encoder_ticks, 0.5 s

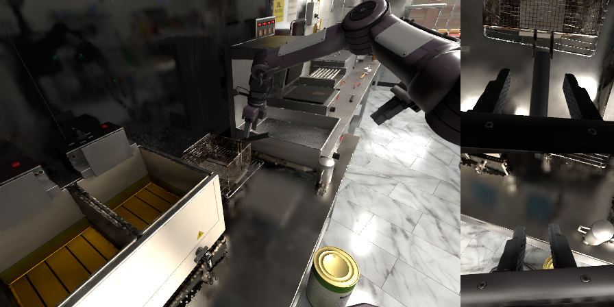R joints 101 32 -91 129 -51 -9 -60, 374 96 408, 22 63 -75, 93 -37 -3, 26. L joints 108 -6 127 66 51 26 70, 627 431 291, 14 16 -98, 75 -67 0, 60. Torso joints 938. Camera -156 626 720, 83 -11 -55, -18 -98 -7
3203,2411,1014,3516,1470,1943,1368,26,3274,1983,3490,2802,2628,2344,2848,60,938

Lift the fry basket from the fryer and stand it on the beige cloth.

3202,2412,1014,3516,1470,1944,1367,26,3355,2126,3556,2648,2776,2570,2915,60,938
